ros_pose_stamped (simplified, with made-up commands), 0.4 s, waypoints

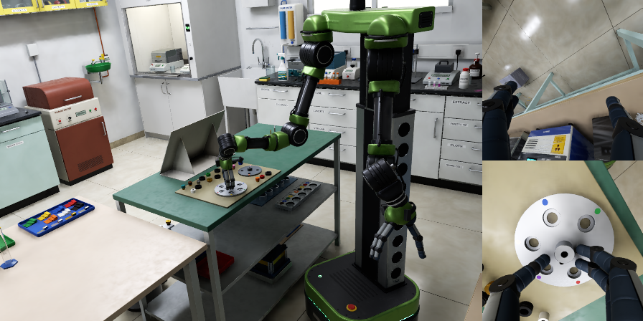R 557 -266 37, 0 0 -100, 9 100 0, 37, tips 0 -27 145, 12 28 146, -12 25 146. L 372 635 126, 25 28 -93, -95 23 -19, 126, tips 0 75 145, 12 -74 147, -12 -74 147. Base. Camera 1110 1389 848, -33 -87 -37, -92 39 -9
right_pose: {position: {x: 0.5574, y: -0.2659, z: 0.0374}, orientation: {x: 0.047, y: 0.999, z: -0.001, w: 0.000}}
right_gripper: {position: 0.0372}
right_thumb: {thumb_x: 0.0000, thumb_y: -0.0273, thumb_z: 0.1454}
right_index: {index_x: 0.0115, index_y: 0.0284, index_z: 0.1465}
right_middle: {middle_x: -0.0115, middle_y: 0.0255, middle_z: 0.1462}
left_pose: {position: {x: 0.3720, y: 0.6351, z: 0.1259}, orientation: {x: -0.618, y: 0.763, z: 0.028, w: 0.188}}
left_gripper: {position: 0.1261}
left_thumb: {thumb_x: 0.0000, thumb_y: 0.0752, thumb_z: 0.1454}
left_index: {index_x: 0.0115, index_y: -0.0741, index_z: 0.1465}
left_middle: {middle_x: -0.0115, middle_y: -0.0741, middle_z: 0.1465}
base: {forward: 0.0000, left: 0.0000, turn_left: 0.000}

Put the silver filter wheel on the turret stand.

right_pose: {position: {x: 0.5476, y: -0.2641, z: 0.0371}, orientation: {x: 0.056, y: 0.998, z: -0.001, w: 0.000}}
right_gripper: {position: 0.0379}
right_thumb: {thumb_x: 0.0000, thumb_y: -0.0275, thumb_z: 0.1455}
right_index: {index_x: 0.0115, index_y: 0.0273, index_z: 0.1464}
right_middle: {middle_x: -0.0115, middle_y: 0.0268, middle_z: 0.1463}
left_pose: {position: {x: 0.3720, y: 0.6353, z: 0.1258}, orientation: {x: -0.618, y: 0.763, z: 0.028, w: 0.188}}
